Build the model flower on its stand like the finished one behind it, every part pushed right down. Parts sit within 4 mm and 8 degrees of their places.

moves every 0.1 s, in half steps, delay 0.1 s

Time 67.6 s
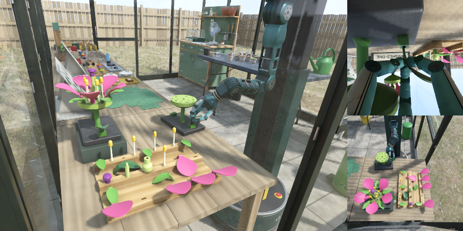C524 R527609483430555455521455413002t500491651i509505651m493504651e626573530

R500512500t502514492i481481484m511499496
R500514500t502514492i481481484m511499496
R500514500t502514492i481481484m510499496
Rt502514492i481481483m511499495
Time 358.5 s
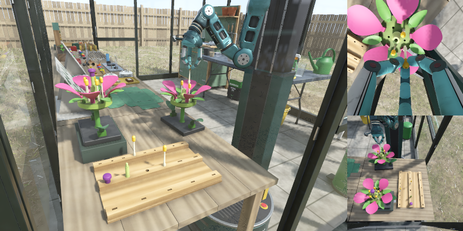C524 R521552503500600501581499559006t500489651i511507652m491505652e583538504

R503556499504500501500
R500542500m525487482
R500526500m525487482
R500512500m525487482
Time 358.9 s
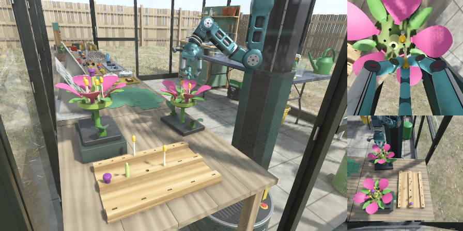C524 R521564503500600503581498558006t500489651i511507652m491505652e592538503

Rm525487482
Rm525487482
Ri475486481m525487482
R498500499m525487482
R497502497m525487482
R497504497m525487482
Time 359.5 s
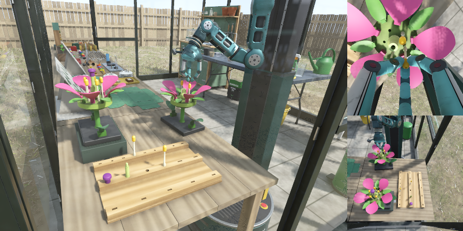C524 R521565503500600503581498558006t500489651i511507652m491505652e593538503

R498506499m525487482
R500510500m525487482
R502512501m525487482
R502512501m525487482
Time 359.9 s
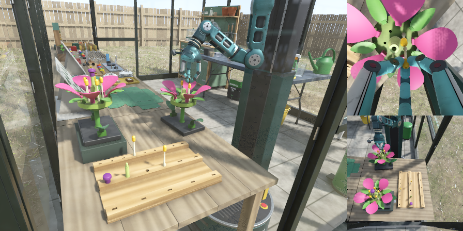C524 R521566503499600503581498558006t500489651i511507651m491505652e594538503

Rm525488482
Ri475486482m525488483
Ri475486482m525488483
Ri475486482m525488483
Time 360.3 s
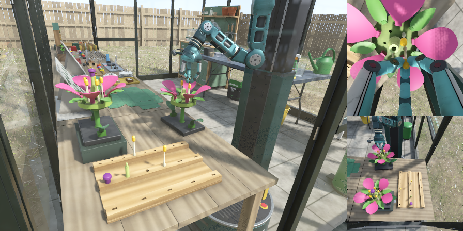C524 R521567503499600503581499558006t500489651i511507651m491505652e594538503

R500506500i475486482m525488483
R503500499i475486482m525488483
R503496499i475486482m525488483
R502496501m525488482
